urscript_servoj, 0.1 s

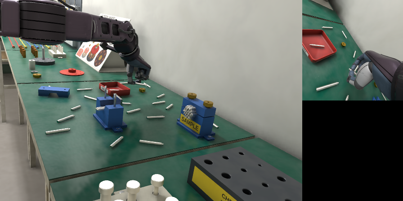R joints 92 45 -98 75 80 -49 17, 641 -228 67, 1 -4 -100, 96 28 0, 0, tips 15 31 90, 16 44 91, 6 37 55, -8 34 50, -18 33 45. Torso joints 552. Base. Camera 159 -946 312, 58 75 -32, 81 -58 11
servoj([1.6120, 0.7926, -1.7030, 1.3096, 1.3995, -0.8619, 0.3039])
rq_move(255)
set_thumb([0.015, 0.031, 0.090])
set_index([0.016, 0.044, 0.091])
set_middle([0.006, 0.037, 0.055])
set_ring([-0.008, 0.034, 0.050])
set_little([-0.018, 0.033, 0.045])
set_torso([0.552])
set_base([0.000, 0.000, 0.0000])

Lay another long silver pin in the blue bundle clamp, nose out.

servoj([1.6489, 0.9486, -1.6245, 1.4395, 1.5986, -0.9332, -0.1309])
set_thumb([0.017, 0.048, 0.078])
set_index([0.020, 0.027, 0.077])
set_middle([0.006, 0.037, 0.053])
set_ring([-0.008, 0.035, 0.049])
set_little([-0.017, 0.033, 0.045])
